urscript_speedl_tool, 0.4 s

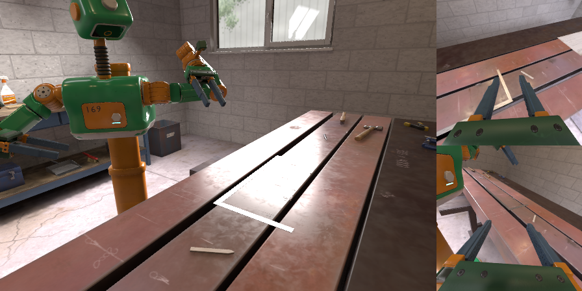R -417 219 621, 92 32 22, 27 -10 -96, 80. L -13 118 737, 40 60 -69, -83 -9 -56, 44. Camera 1283, -1 32 95, 100 2 0

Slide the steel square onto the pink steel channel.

speedl(in_tool([0.000, 0.001, 0.001, 0.00, 0.00, 0.00]), a=5) # right
rq_move(0) # right
speedl(in_tool([-0.046, -0.045, 0.223, 0.21, -0.17, -0.17]), a=5) # left
rq_move(115) # left
